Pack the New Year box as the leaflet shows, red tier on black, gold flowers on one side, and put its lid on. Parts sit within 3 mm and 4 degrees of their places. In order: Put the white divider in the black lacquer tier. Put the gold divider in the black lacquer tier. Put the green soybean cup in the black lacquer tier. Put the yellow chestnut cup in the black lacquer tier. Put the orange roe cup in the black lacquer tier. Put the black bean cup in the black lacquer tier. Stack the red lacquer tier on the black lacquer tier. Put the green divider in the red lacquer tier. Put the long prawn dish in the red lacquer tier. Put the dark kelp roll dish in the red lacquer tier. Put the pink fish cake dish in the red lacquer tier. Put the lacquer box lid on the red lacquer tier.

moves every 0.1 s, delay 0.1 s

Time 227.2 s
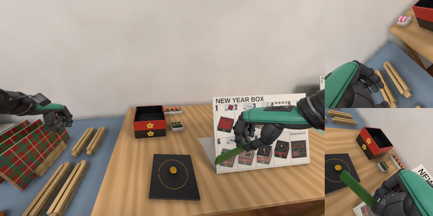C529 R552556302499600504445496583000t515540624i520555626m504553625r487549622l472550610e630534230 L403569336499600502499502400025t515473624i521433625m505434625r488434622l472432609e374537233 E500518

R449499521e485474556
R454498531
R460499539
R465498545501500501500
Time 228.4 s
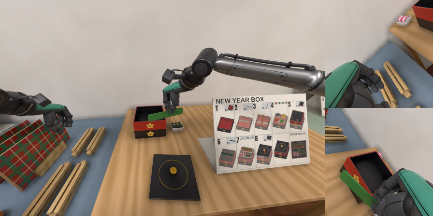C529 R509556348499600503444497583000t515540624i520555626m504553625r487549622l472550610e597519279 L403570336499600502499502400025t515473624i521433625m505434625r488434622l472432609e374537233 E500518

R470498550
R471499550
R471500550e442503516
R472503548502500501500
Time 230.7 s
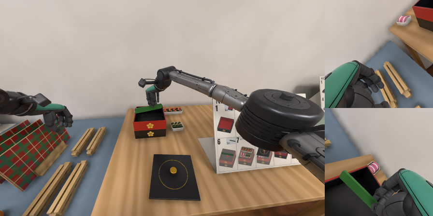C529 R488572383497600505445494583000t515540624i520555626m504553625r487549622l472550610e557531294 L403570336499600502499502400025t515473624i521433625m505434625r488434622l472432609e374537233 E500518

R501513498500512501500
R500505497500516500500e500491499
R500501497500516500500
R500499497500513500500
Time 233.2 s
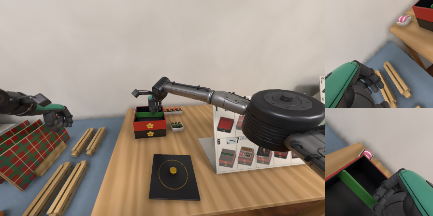C529 R489581381498600507470493595000t515539624i521554625m503553625r487549622l472550610e557530294 L403570336499600502499502400025t515473624i521433625m505434625r488434622l472432609e374537233 E500518

R499505500
R500505500
R500505500
R500506500
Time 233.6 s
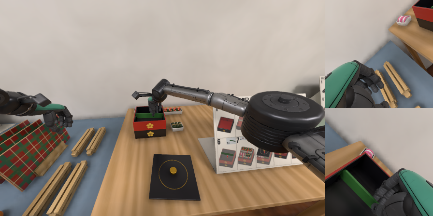C529 R489583382498600507469493595000t515539624i520554625m503553625r487548621l472550610e557531294 L403570336499600502499502400025t515473624i521433625m505434625r488434622l472432609e374537233 E500518

R500506500
R500505499
R500505499
R500505500
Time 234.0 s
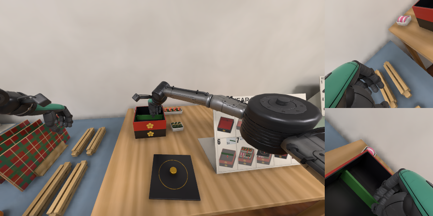C529 R489585381498600507470493595000t515539624i520554625m503553625r487548621l472550610e557532294 L403570336499600502499502400025t515473624i521433625m505434625r488434622l472432609e374537233 E500518

R500504500
hold
hold
Rt500508498i500494498r500499500
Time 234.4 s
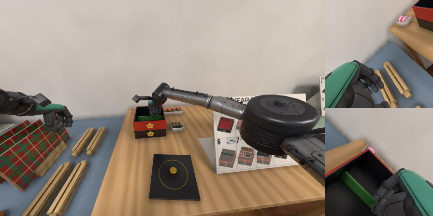C529 R489586382498600507469493595001t515538625i520555626m503553625r487549622l472550610e557533295 L403570336499600502499502400025t515473624i521433625m505434625r488434622l472432609e374537233 E500518

Rt500499500i500499500m500499500r500499500
Ri500501500m500501500r500501500l500501500
Rt500499500i500501500m500502500r500502500l500502500
Rt500498500i500502500m500503500r500503500l500503500
Rt500497500i500503500m500504500r500503500l500504500
Rt500493499i500507499m500508500r501507500l500511500
Rt500494500r500512500
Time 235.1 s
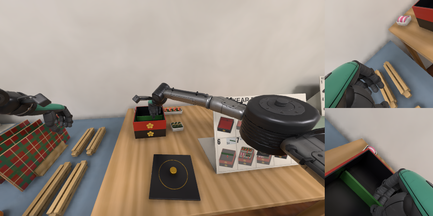C529 R489586381498600507469493595007t515535624i520558626m503556625r487552622l472554610e557533294 L403570336499600502499502400025t515473624i521433625m505434625r488434622l472432609e374537233 E500518

Rt500496500m500505501l500506500
Rl500505500
R500495500
R500487500
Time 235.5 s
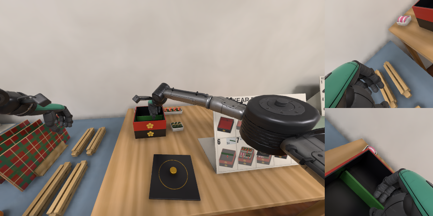C529 R489586381498600507469493595018t515530624i520563625m503563626r487563622l472565610e557532294 L403570336499600502499502400025t515473624i521433625m505434625r488434622l472432609e374537233 E500518

R500474500e498485499
R500462499
R495455496
R486455490
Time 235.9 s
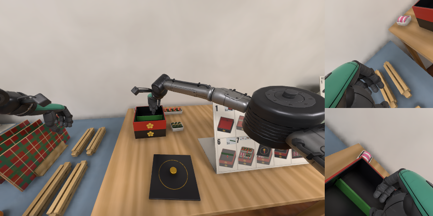C529 R488573381498600507470493595018t515530624i520563625m503563626r487563622l472566610e557526294 L403570336499600502499502400025t515473624i521433625m505434625r488434622l472432609e374537233 E500518

R476458485
R469463481
R467468480
R468470480
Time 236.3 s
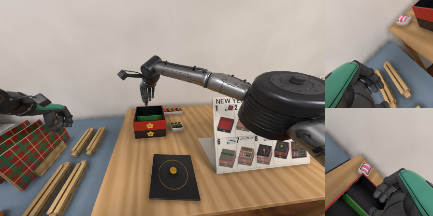C529 R479559376498600507469493595018t515530624i520563625m503563626r487563622l472566610e552521292 L403570336499600502499502400025t515473624i521433625m505434625r488434622l472432609e374537233 E500518

R474475483
R481482488
R489489493
hold
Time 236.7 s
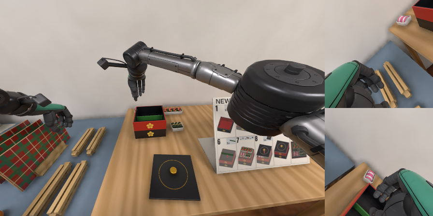C529 R469550369499600507469493595018t515530624i520563625m503563626r487563622l472566610e544516290 L403570336499600502499502400025t515473624i521433625m505434625r488434622l472432609e374537233 E500518

hold
hold
hold
B500500499
B500496491
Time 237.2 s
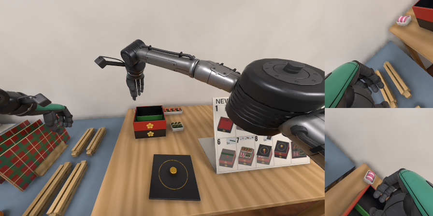C529 R469550369498600507469493595018t515530624i520563625m503563626r487563622l472566610e543516290 L403570336499600502499502400025t515473624i521433625m505434625r488434622l472432609e374537233 E500518

B501488475
B501478457
B501470442
B500465433
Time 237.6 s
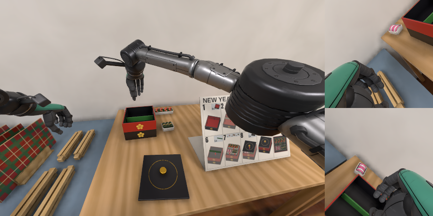C529 R469550369499600507469493595018t515530624i520563625m503563626r487563622l472566610e544516290 L403570336500600502499502400025t515473624i521433625m505434625r488434622l472432609e375537232 E500518

B501464428
B500465431
B501469438
B500476451
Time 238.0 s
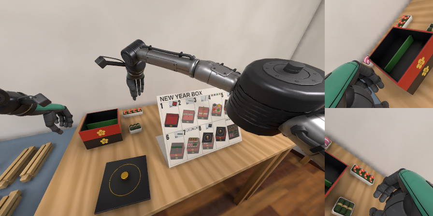C529 R469550369498600507470493595018t515530624i520563625m503563626r487563622l472566610e540516290 L403570336499600502499502400025t515473624i521433625m505434625r488434622l472432609e371537230 E500518

B501485468
Lm499500500 B501493485
B506497489
B512497481
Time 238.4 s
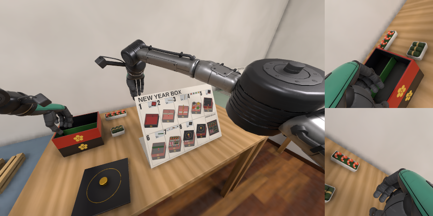C529 R469550369498600507469493595018t515530624i520563625m503563626r487563622l472566610e543516290 L403569336499600502499502400025t515473624i521433625m504434625r488434622l472432609e374537233 E500518

B520494468
B527492457
B533490448
B535489443
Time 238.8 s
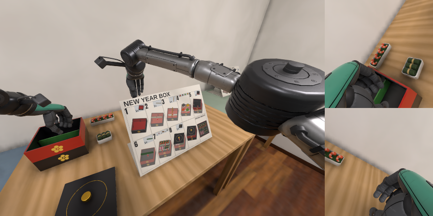C529 R469550369498600507470493595018t515530624i520563625m503563626r487563622l472566610e543516290 L403570336499600502499502400025t515473624i521433625m504434625r488434622l472432609e374537233 E500518

B536488441
B535489442
B533490446
B528491454
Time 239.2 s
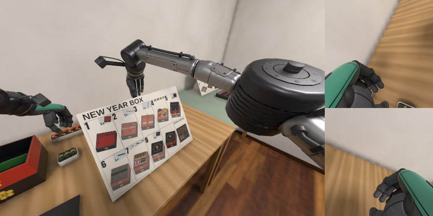C529 R469550369498600507469493595018t515530624i520563625m503563626r487563622l472566610e541516289 L403570336499600502499502400025t515473624i521433625m504434625r488434622l472432609e373537228 E500518

B522493464
B514496477
hold
hold
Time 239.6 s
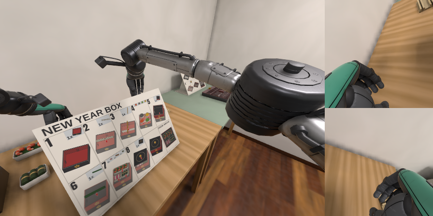C529 R469550369498600506469493595018t515530624i520563625m503563626r487563622l472566610e543516289 L403570336499600502499502400025t515473624i521433625m504434625r488434622l472432609e374537232 E500518

hold
hold
hold
hold
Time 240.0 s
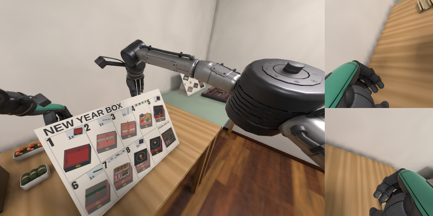C529 R469550369498600507469493595018t515530624i520563625m503563626r487563622l472566610e543516290 L403570336499600502499502400025t515473624i521433625m504434625r488434622l472432609e374537233 E500518

hold
hold
E502500
E519500
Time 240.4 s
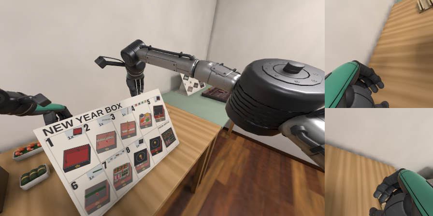C529 R469550369498600507470493595018t515530624i520563625m503563626r487563622l472566610e544516290 L403570336499600502499502400025t515473624i521433625m504434625r488434622l472432609e374537233 E500518

E547499
E583499
E616498
E638498
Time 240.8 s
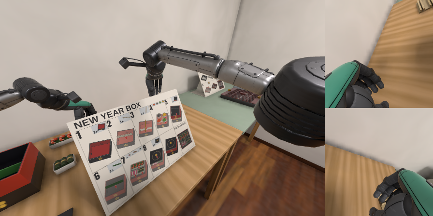C529 R505550373500600507494493600018t515530624i520563625m503563626r487563622l472566610e558516277 L434570357500600502474502403025t515473624i521433625m504434625r488434622l472432609e380538264 E515518

E647497
E640498
E618498
E585499
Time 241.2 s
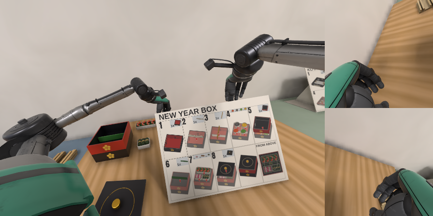C524 R584552348504600506549493587018t515530624i520563625m503563626r487563622l472566610e576518239 L515572373501600502426502432025t515473624i521433625m504434625r488434622l472432609e419539324 E548517

hold
hold
hold
hold
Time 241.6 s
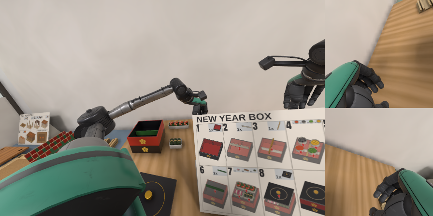C523 R603552332505600505563493578018t515530624i520563625m503563626r487563622l472566610e577519227 L539572369501600502416502446025t515473624i521433625m504434625r488434622l472432609e436540337 E557517

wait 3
Li500499500
Lt500508502i499490502m501508495r500503498l501500500
Lt500521502i497476502m501520478r501518487l503511496
Lt500532500i495469499m502522461r502526467l506524482
Lt501528498i499473496m499511461r502520457l506527464
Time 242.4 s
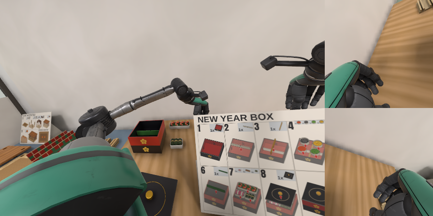C523 R603552332505600505563493577018t515530624i520563625m503563626r487563622l472566610e577519226 L539572369501600502416502446039t515487626i520417628m506449610r488446613l474439607e437540337 E557517

Lt500519497i498482496m501504474r501507462l504517460
Li497493498m501500489r501501482l501505474
Lt500504499i497498499m501500495r500500495
Lr500500498
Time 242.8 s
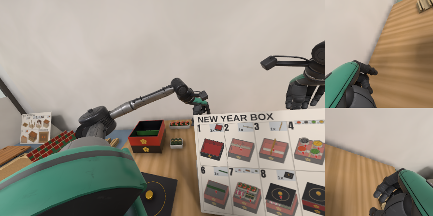C523 R603552332505600505563493577018t515530624i520563625m503563626r487563622l472566610e577519226 L539572369501600502416502446070t515511624i517394624m506457577r490460570l479462565e437540337 E557517

L498501503500498500500t500492501i499504501r500499496l500499496
L495505511501494501500t500488501i500508501
L491510522502489502500t500489501i500512501
L487514530502485503500t500497501i500501500
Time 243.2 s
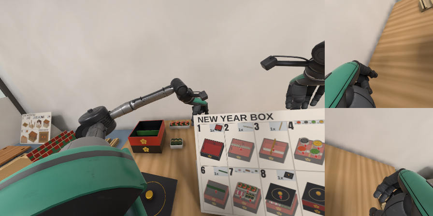C523 R603552332505600505563493577018t515530624i520563625m503563626r487563622l472566610e577519226 L538574372500600503419502442057t515502624i515404627m506456574r490460566l479461560e437540337 E557517

L485516536502482504500t500489502i500509501m500500498r500500498l500500498
L484517538503481504500t500497500i500497499m500501500r499500500l500501500
L484517538503481504500t500500499i500499499
L484517538503481504500t500503498i500496498m500500501r500500501l500500501
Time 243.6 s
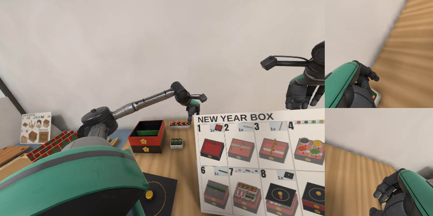C523 R603552332505600505563493577018t515530624i520563625m503563626r487563622l472566610e577519226 L532580386494600505435500424048t515495626i515409627m506457574r490460565l479461559e439541338 E557517

L484517538503480504500t500501499i500501499
L484517538503480504500t500499500i500503500
L484516538504481504500t500489501i500510501m500500499r500500499l501500499
L484517538504481504500t500499500i500502500m500501500r500501500l501500500
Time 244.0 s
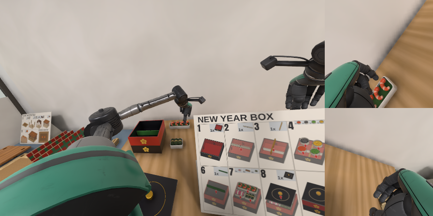C523 R603552332505600505563493577018t515530624i520563625m503563626r487563622l472566610e577519226 L526586400488599505455499411050t515497624i515408625m506456574r490460566l478461560e443543340 E557517

L486515534503483504500t500502500m500500501r500500501
L489512527502487503500i500496499m500500501r500500501
L493507517502491502500
L497503508
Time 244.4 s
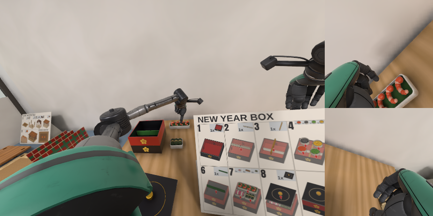C523 R603552332505600505563493577018t515530624i520563625m503563626r487563622l472566610e577519226 L520593414482598505478501402048t515496625i515410625m506457575r490460566l479461560e451546342 E557517

hold
hold
hold
hold
hold
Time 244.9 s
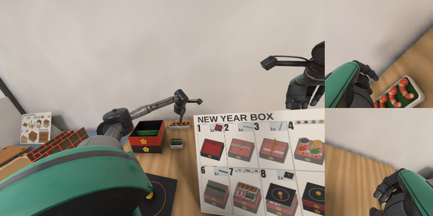C523 R603552332505600505563493577018t515530624i520563625m503563626r487563622l472566610e577519226 L520593416481598505481502402049t515497625i515410625m506457575r490460566l479461560e452546342 E557517

L501500499
hold
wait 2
L498505500499500501500
L495511499e500498501
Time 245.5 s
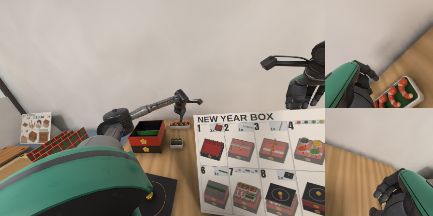C523 R603552332505600505563493577018t515530624i520563625m503563626r487563622l472566610e577519226 L520593415481598505481502402049t515497625i515410625m506457575r490460566l479461560e452546342 E557517

L495519499
L497521499t500499500i500503500
L499521499i500504500m500500499r500500499
L500515500t500492500i500510500m500500498r500500498l500500498
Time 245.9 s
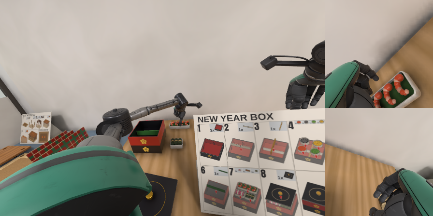C523 R603552332505600505563493577018t515530624i520563625m503563626r487563622l472566610e577519226 L518600415480598504481500402048t515497625i515410625m506457575r490460566l479461560e451546342 E557517

L500508500t500498500i500501500m500500499r500500499l500500499
Lt500499500i500498500m500500501r500500501
Lm500500501r500500501l500500501
Lt500499500i500504500
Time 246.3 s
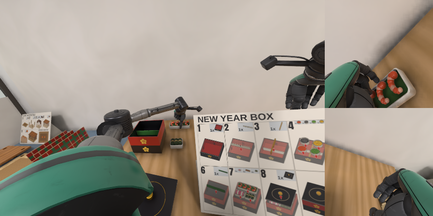C523 R603552332505600505563493577018t515530624i520563625m503563626r487563622l472566610e577519226 L518604415480598505481501402043t515493625i515414625m506457574r490460566l479461559e452547342 E557517

Lt500493500i500511500
Lt500490500i500513500
Lt500490500i500505500
Lt500499500
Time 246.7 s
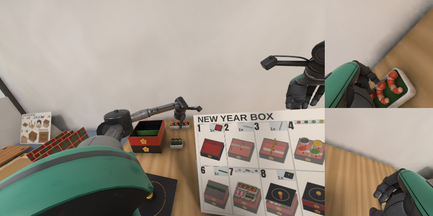C523 R603552332505600505563493577018t515530624i520563625m503563626r487563622l472566610e577519226 L518604415480598505481501402035t515489625i515421625m506457574r490460566l479461560e452547342 E557517

Lt500492499i501510499m500500498r500500498l500500498
Lt501485498i502518497m500500497r500500497
Lt501483498i502519497m500500497r500500497l501500497
Lt501480497i502521496m500500497r500500497
Lm500500497r500500497l501499497
Lm500500497r500500497
Lm500500497r500500497l500500498
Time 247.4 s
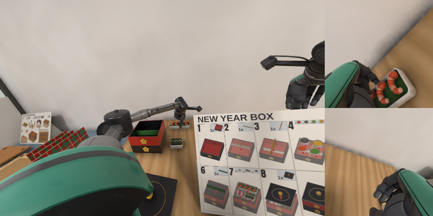C523 R603552332505600505563493577018t515530624i520563625m503563626r487563622l472566610e577519226 L518604415480598504481501402033t515488625i515423625m506456570r490460562l479461556e452547342 E557517

Lm500500497r500500497l500500498
hold
L500493500m500500497r500499498l500499498
L500483500
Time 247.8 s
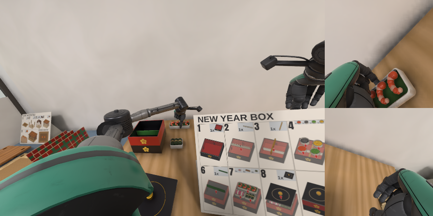C523 R603552332505600505563493577018t515530624i520563625m503563626r487563622l472566610e577519226 L518604415480598505481501402033t515488625i515423625m506456566r491460558l479460553e452547342 E557517

L500468500
L500453500500499500500m500499498r499499499l500499499
L499443500
L499439499
